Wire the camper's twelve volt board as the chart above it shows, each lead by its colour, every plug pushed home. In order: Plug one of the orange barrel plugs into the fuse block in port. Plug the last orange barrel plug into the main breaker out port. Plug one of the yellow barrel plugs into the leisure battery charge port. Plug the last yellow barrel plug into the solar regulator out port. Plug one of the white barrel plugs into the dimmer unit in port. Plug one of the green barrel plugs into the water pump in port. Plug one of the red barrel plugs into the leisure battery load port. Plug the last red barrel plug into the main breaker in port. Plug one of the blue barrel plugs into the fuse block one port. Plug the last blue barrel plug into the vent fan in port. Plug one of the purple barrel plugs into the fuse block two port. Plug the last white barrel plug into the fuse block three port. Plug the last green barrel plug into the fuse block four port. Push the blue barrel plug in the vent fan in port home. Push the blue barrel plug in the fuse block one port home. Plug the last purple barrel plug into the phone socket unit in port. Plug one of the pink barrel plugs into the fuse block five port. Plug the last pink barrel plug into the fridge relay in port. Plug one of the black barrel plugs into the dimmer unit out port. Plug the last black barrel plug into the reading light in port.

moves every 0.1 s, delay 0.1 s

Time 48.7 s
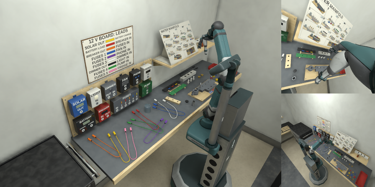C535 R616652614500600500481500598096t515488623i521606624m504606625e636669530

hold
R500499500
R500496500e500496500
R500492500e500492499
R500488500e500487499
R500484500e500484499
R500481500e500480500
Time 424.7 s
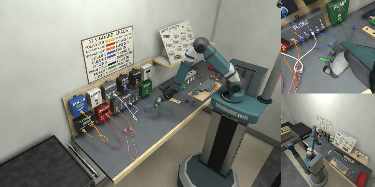C535 R522740561428559463512562577002t516535606i518557607m506545563e592613544

R492479550481537497500t502515492i503485491
R483485549485531497500
R475491547488525498500
R469497542492519499500
R467503537494514499500
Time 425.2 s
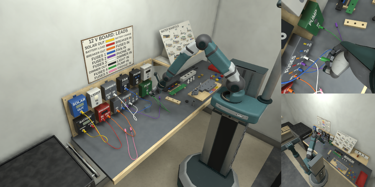C535 R510735585418556487545576547002t516535606i519557607m506545563e593615551

R468510531496510499500
R471517523497507500500
R478525513498504501500
R484531504
R487534498
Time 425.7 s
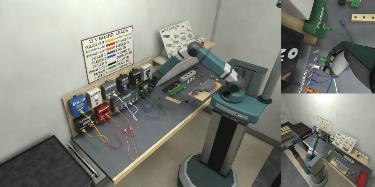C535 R498745594417556492549578539002t516535606i519557607m506545563e583630557

R486536496500498500500
R483538494500497500500
R482536493
R487527496
R492516499500499501500
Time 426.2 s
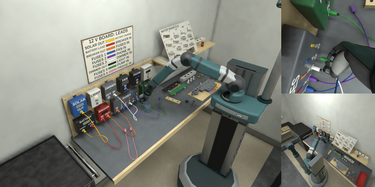C535 R489763591418556490548578540002t516534606i519557607m506545563e575647558

R497507501t501515492
Rt500510495i502489494
R501500500500500500500t500506497i501493496m500500499
Ri499493497
R500500500i497495498
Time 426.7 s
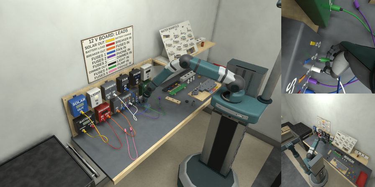C535 R489765591418556489547578541002t515534607i520557608m506545562e574649558

Ri499493497m500500501
hold
Ri502492495
R500500500499501499500
R499500501498503498500
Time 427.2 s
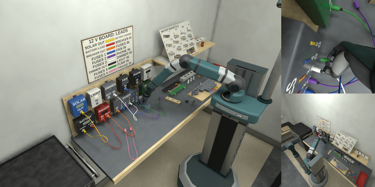C535 R489765591418556490549578539002t515534607i519557608m506545563e574650558

R498499502496505496500
R497498503495507495500
R497498504496506495500
R496499504497504497500
R495500504
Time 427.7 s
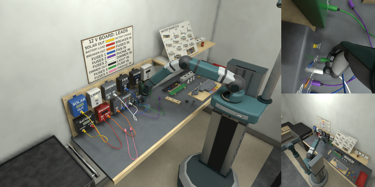C535 R487764593421561493557577529002t515534607i520557608m506545563e574652558

R495500504
R496499504
Rt502508496
Rt502509495i501490494
Rt502511495i501489494
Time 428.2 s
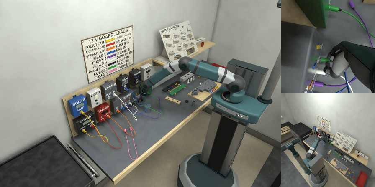C535 R486764594421561493557577529002t514534606i519557607m506545563e573654559

Rt503513493i502487492
Rt503514493i503486491
Rt504515492i503485490
R497500502500500501500
R496500503500502502500
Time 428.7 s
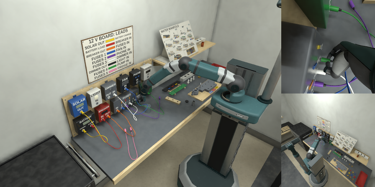C535 R486765594421561494557577529001t513535606i519557607m506545563e573654559

R494500504500503503500
R493500506
R492499506
R493498506
hold
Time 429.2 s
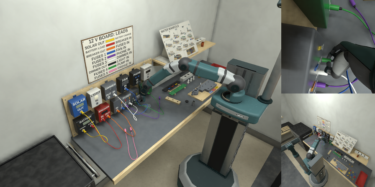C535 R485765595420560496556578528001t511536605i520557607m506545563e573655559

hold
hold
hold
R495498502500502502500
R494497503500503504500
R494497503
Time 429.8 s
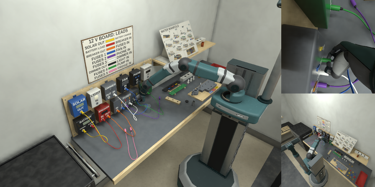C535 R484765596419558498555579526001t511536605i520557607m506545563e573655559

hold
Rt507513494i502485491
hold
hold
R495497503t504507497i501492496
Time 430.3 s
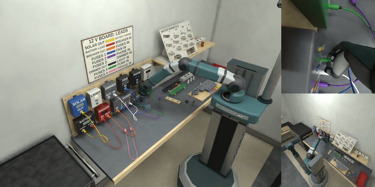C535 R484765596418557498555579526001t512535605i519557607m506545563e573655559

R496498502t499500500i500499500
R497498501t499498500i500502500
R498498501t500495501i500503500
R502497501t502493501i499506500m500499503
R507492501500500500500t504495501i498507500m500499506
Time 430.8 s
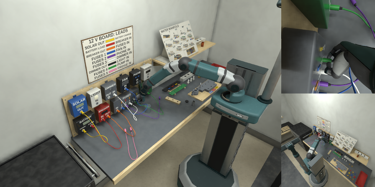C535 R484764596418557498555580526006t511532606i519561607m506545563e573654559

R517481499500501500500t505498500i499505500m500500506
R524470498500501501500i499501500m500500506
R525465497501501502500m500499505
R521464496501501502500t501500500m500499504
R516459493501500503500t501500500m500500502
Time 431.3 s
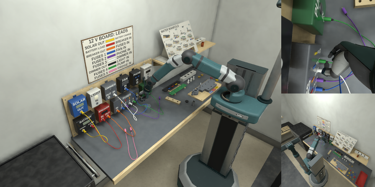C535 R494751595417555500553581526011t516529606i517566607m506544572e580635558

R511452490502499504500m500500501
R506447485502498505500m500500501
R500446481502498505500
R489451475502496505500
R478459470502494505500
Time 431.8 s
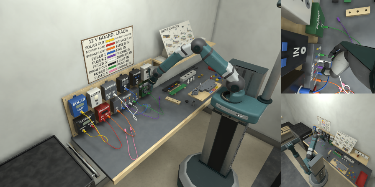C535 R497724588412548500545584530011t517528606i517566607m506543574e591616549

R468477473501494503500
R463493480501495502500
R467505493
R474510505500500501500
R480511509
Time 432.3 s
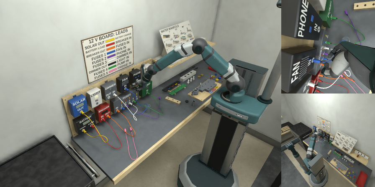C535 R480718580410544494539585535011t517528606i517566607m506543574e585621547

R482510508
R485509504
R488507499500499501500
R490506497
R492505497
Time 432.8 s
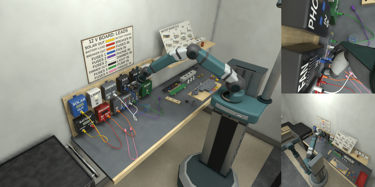C535 R472722582410543493539585535011t517528606i517566607m506543574e580629548

R496503498
hold
hold
Rt501505500i501495500
hold
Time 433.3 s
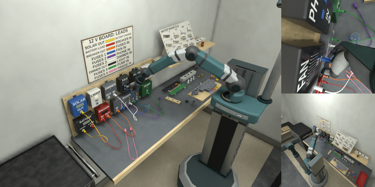C535 R471723581410543493538586535007t518531606i518563608m506543574e579630548

Rt500504500i500495500
Ri500495500
Rt500501500i501495500
Rt500496500i500498500
Rt501503498i501496497m500500499
Rt501510495i502491494m500500497
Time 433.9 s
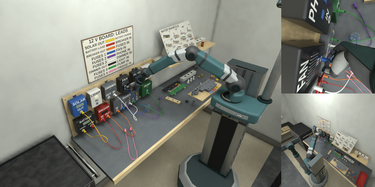C535 R471723581410543493538586535004t518532606i518558608m506543574e579630548

Rt502515493i503487492
Rm500500497
Rt501511495i502489494m500500497
Rm500500497
Rt501513493i503487492m500500497
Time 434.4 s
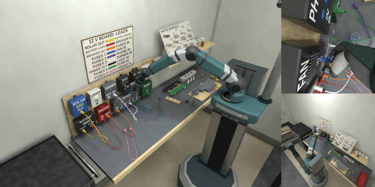C535 R471723581410543493538586535001t518534606i518558607m506543569e579630548

Rt501514492i503486491m500500497
Rm500500497
Rm500500497
R498500502t501512493i502487492
R496499504t500508496i501491495m500501498
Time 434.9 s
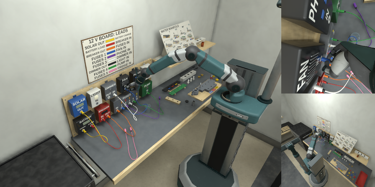C535 R471723581410543493538586535001t518534606i519558608m506544565e579631548

R494499505t500506497i500492496
R493498506500500500500t502507497i500491495
Rt503509496i502489494m500501499
Rt503510495i502488493
Rt503512494i502486492
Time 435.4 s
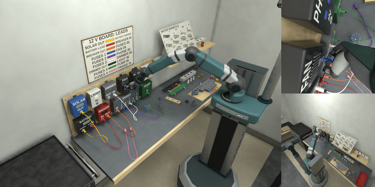C535 R470723582410543493539585535002t516534606i519558608m506545562e579632549

Rt504514493i503485491
hold
hold
R496500503
hold
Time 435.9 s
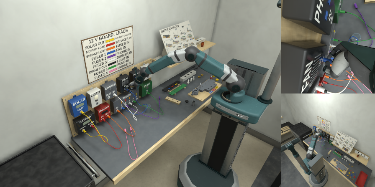C535 R470723582410543493539585535002t516535606i518558608m506545562e579632549

R496500503
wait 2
R496500502t502507497i502492496
R497500502t500500499i500499500
R498500501t500497501i500502500
R499499500t500495501i499504500
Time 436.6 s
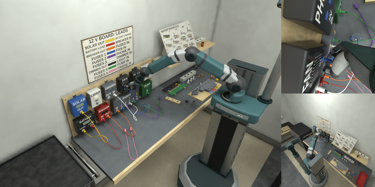C535 R470723583410543494539585535004t516533606i518559608m506545562e579632549

R503498500500500500500t500495500i499505500
R509495501500501500500t500498500i499505500m500499502
R517489500t501500500m500499505
R523485496m500499506
R526484490m500500506
